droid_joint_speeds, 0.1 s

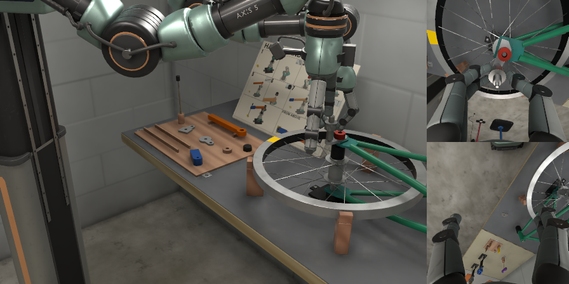R joints 47 -12 68 -9 -115 -85, 619 -137 1159, 0 0 -100, 0 100 0, 126, tips 0 -75 146, 12 74 147, -12 74 147. L joints 41 -5 54 -4 -96 162, 623 193 1024, 0 0 -100, 94 -35 0, 25, tips 0 22 146, 12 -19 147, -12 -20 147. Torso joints 930. Base. Camera 681 -831 1461, -29 85 -44, 95 32 -2

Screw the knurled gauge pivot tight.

[-0.01, 0.00, 0.01, 0.00, -0.01, 0.00, 0.00, 0.000, 0.000, 0.000, 0.000, 0.000, 0.000, 0.000, 0.000, 0.000, -0.01, -0.01, 0.02, -0.01, -0.01, -2.05, 0.94, 0.000, -0.026, -0.011, 0.000, 0.019, -0.009, 0.000, 0.025, -0.006, 0.000, 0.000, 0.000, 0.00]
